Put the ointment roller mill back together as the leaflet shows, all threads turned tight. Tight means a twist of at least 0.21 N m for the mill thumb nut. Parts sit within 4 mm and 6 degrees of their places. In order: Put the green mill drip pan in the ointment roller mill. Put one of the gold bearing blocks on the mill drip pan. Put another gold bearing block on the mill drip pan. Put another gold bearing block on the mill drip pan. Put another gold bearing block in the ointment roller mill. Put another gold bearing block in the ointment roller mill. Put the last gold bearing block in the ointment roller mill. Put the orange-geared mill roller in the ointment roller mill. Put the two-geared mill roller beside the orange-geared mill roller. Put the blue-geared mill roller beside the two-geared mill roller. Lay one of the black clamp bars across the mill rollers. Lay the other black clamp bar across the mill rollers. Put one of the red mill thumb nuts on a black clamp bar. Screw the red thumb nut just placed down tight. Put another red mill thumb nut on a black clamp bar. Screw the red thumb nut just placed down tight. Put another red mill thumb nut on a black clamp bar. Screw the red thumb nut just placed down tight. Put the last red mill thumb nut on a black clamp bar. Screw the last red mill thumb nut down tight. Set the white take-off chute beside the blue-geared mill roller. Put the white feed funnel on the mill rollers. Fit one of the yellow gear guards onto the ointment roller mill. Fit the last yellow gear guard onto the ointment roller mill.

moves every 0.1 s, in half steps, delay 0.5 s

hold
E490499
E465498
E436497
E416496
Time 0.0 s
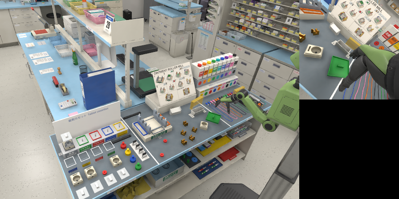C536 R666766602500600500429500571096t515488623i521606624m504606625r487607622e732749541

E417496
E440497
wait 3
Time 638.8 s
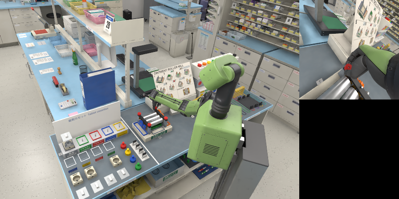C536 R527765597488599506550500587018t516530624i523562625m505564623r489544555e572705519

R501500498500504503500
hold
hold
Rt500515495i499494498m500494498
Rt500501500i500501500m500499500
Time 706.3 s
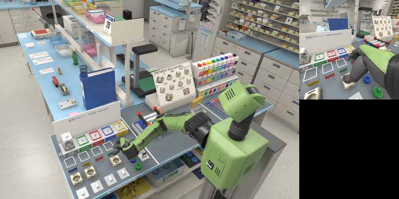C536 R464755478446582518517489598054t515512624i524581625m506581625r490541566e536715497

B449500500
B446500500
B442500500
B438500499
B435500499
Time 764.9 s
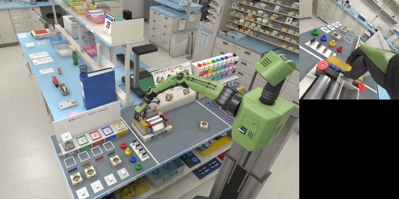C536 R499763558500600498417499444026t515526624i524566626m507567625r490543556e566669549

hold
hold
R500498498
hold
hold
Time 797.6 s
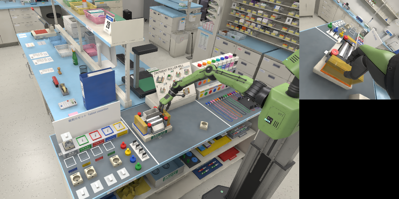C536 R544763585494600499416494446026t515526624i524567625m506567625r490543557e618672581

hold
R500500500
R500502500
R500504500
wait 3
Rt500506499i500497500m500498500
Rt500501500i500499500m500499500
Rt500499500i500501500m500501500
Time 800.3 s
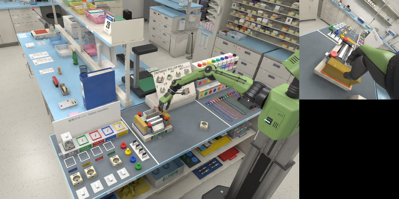C536 R544759586498600495418495443032t515523625i524570625m506570625r490541563e616671580

R459428480493522486500
R469444483494518490500
R478460489496514494500
R490478494
hold
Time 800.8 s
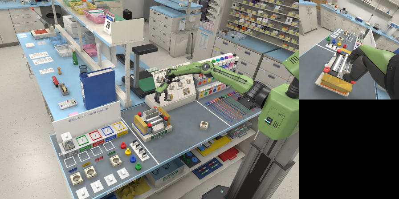C536 R535734583512597480412501452055t515512625i524582626m506582625r490540566e606660573

R500500500500500500500
hold
hold
hold
hold
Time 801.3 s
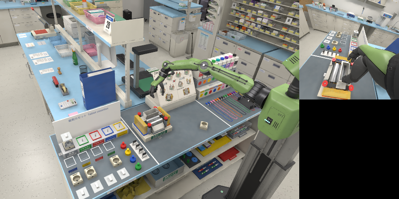C536 R529723580516595475407506463060t515510625i524584625m506584625r490540566e602657569

hold
hold
hold
hold
hold
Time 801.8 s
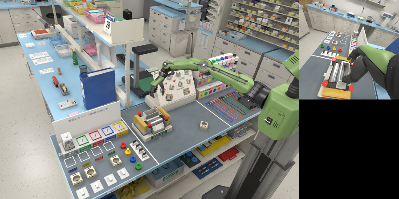C536 R529723580516595475407506463060t515510625i524584625m506584625r490540566e602657569

hold
hold
hold
hold
hold
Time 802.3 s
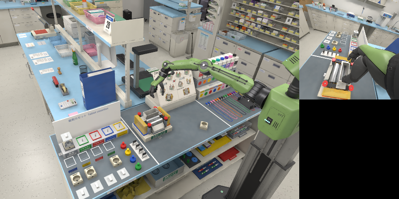C536 R529723580516595475407506463060t515510625i524584625m506584625r490540566e602657569

done
